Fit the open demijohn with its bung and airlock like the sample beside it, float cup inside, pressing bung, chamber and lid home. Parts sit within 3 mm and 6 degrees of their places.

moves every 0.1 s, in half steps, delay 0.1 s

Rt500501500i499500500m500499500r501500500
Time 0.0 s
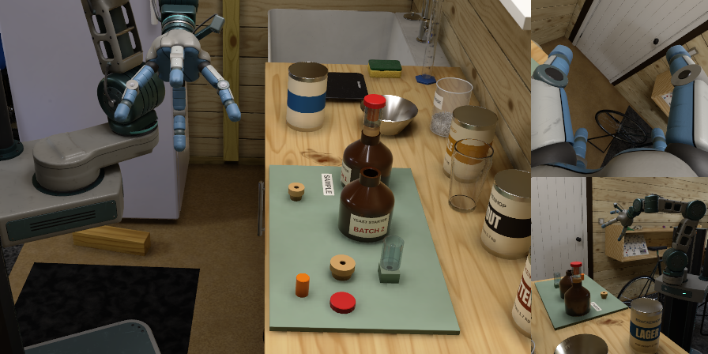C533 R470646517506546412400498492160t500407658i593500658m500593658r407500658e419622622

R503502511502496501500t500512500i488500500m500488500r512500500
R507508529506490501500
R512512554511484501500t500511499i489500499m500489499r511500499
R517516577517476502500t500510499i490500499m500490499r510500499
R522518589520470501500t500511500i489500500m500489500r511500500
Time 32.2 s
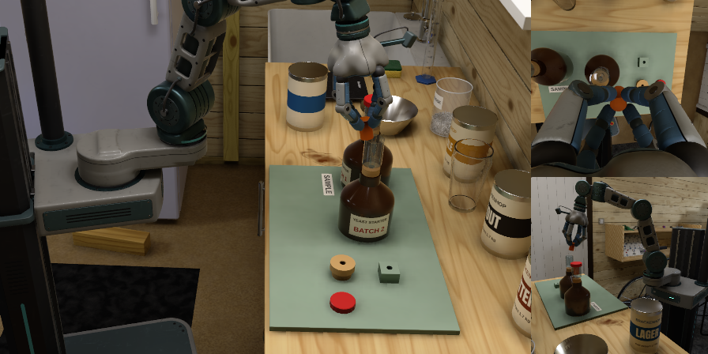C533 R555664551517598491429506430019t500481657i517500658m500520657r478500657e487626589

R536512526515498526500
R523526517510500519500
R509534509508500511500
R502534505504500505500
R502532501m499489496r511500495
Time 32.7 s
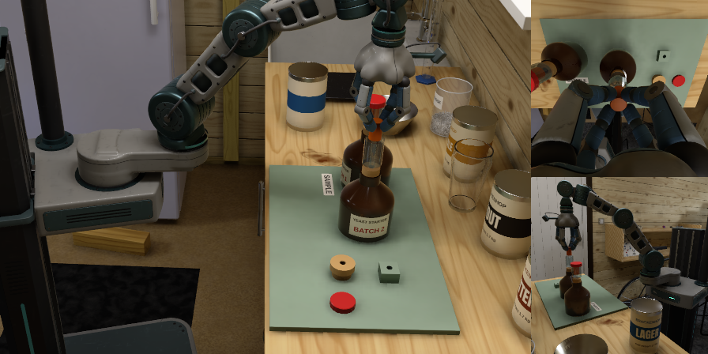C533 R561670556500600501429500430019t500481657i517500658m500520657r478500657e500633582

R500526500m499490496
R499518502m499489495
R500510500t500504498i493500496m499493496r508500496
R500504500i493500497m499492497
Rt500505498i492500496m499491496r509500496
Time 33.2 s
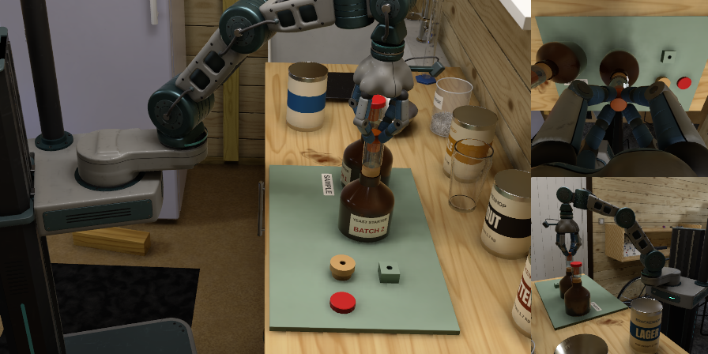C533 R561675556500600501429500430019t500481657i517500657m500520657r478500657e499633584

Rt500506498i491500496m499490496r510500496
Rt500505498i493500497m499492497r508500497
Rt500502499i498500499m500497499r503500499
Rt500499500i501500500m500501500r499500500
Rt500496500i503500500m500503500r497500500
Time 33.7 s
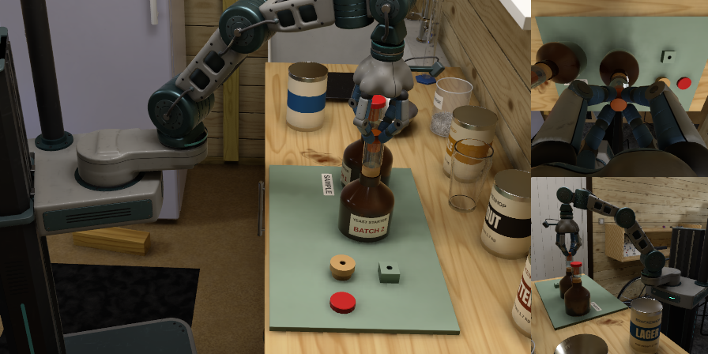C533 R561675556500600501429500430020t500481657i517500657m500521658r477500657e499633584

R501504498t500495500i505500500m500505500r496500500
hold
Ri506500501m500502500
Rt500499500i507500501r501500500
R500498500t500499500i504500501r502500500
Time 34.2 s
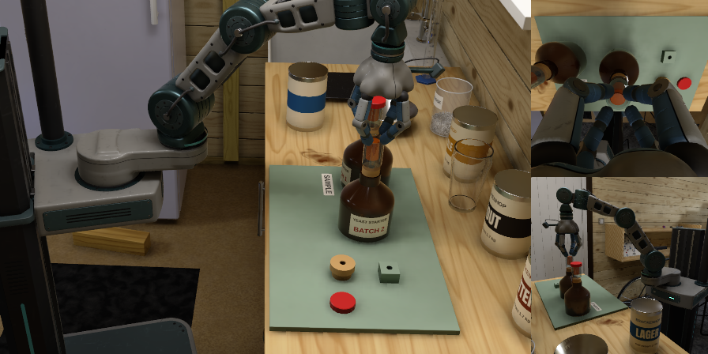C533 R561676556500600501429500430030t500476657i522500657m500525658r473500657e499633584

R499492502
R496486500
R486480497
R476478494
R465480493
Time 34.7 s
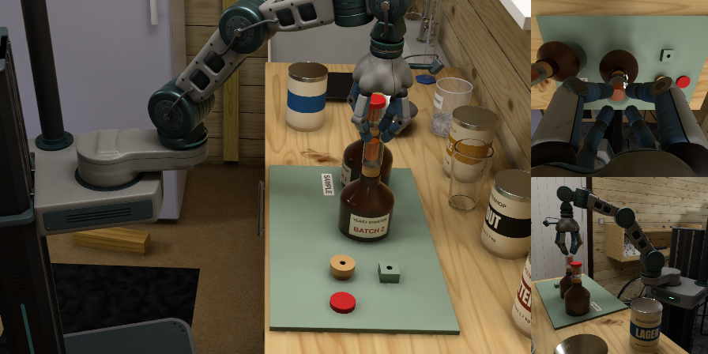C533 R559672555500600501429500430031t500475657i525500658m500525658r475500657e497631583

R462488491
R473494495
R490498497
hold
hold
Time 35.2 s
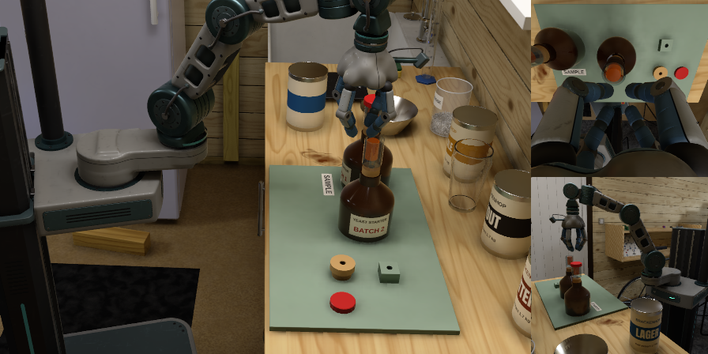C533 R553670554500600501429500430031t500475657i525500658m500525658r475500657e492629585

R498496499t500494500i506500500m500506500r494500500
R497492496498500499500t500482500i518500500m500518500r482500500
R496492491t500471500i529500500m500529500r471500500
R492494489t500465500i536500500m500536500r464500500
R491496484t500463499i539500499m500538499r462500499
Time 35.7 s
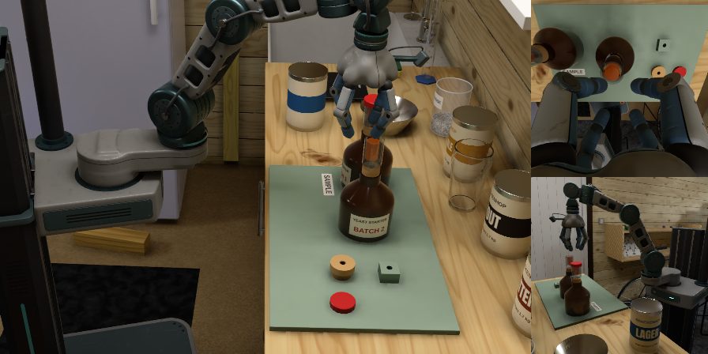C533 R552669553500600500429500430074t500452658i545500658m500546658r455500658e492628584

R489498483t500471499i531500499m500531499r469500499
R487500482
R488502480t500494500
R488504480
R488506480
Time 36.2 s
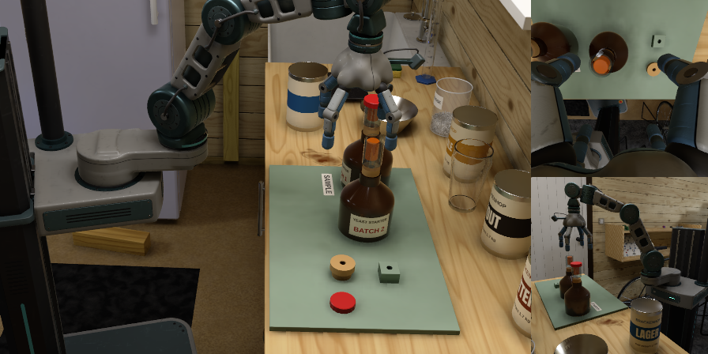C533 R549669548500600500429500430144t500418657i581500657m500581658r419500657e490628582

R487508482
R489508483
R491510486
R492514489
R495516493
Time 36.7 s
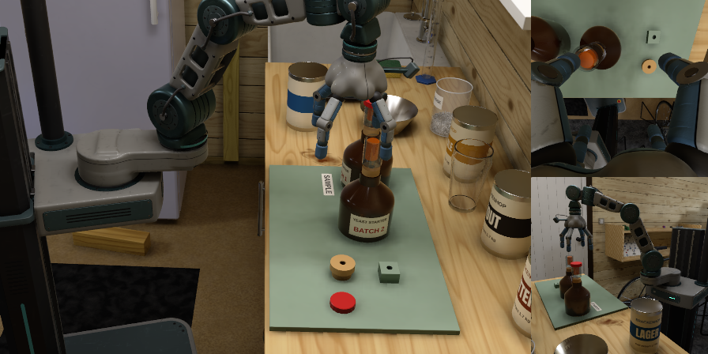C533 R546671543500600500429500430144t500418657i581500657m500582658r418500657e488627581

R496518495
R496520498
R498520499
R500514500e503506506
R503506499
